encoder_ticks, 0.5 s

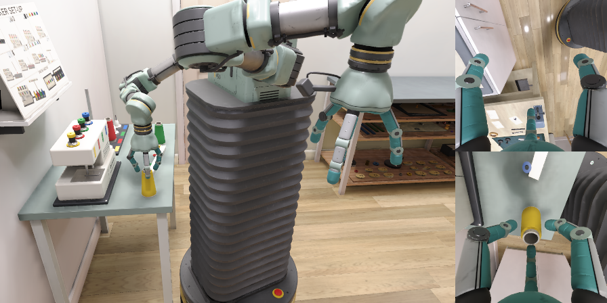R joints 55 27 -81 119 100 -121 -11, 363 -78 102, 0 0 -100, -76 65 0, 54, tips 0 -35 147, 30 17 147, -30 17 146. L joints 107 24 64 110 24 127 85, 163 588 445, 0 0 -100, 0 -100 0, 142, tips 0 82 147, 71 -41 147, -71 -41 147. Torso joints 407. Base. Camera 577 925 698, -42 -78 -46, -89 46 3
2672,2353,1123,3397,3183,675,1920,54,0,-35,147,30,17,147,-30,17,146,3264,2321,2780,3299,2318,3493,3019,142,0,82,147,71,-41,147,-71,-41,147,407,0,0,2048

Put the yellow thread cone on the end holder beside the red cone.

2635,2349,1133,3373,3140,685,1887,53,0,-35,147,30,17,147,-30,17,146,3263,2321,2781,3299,2319,3493,3019,142,0,82,147,71,-41,147,-71,-41,147,407,0,0,2048
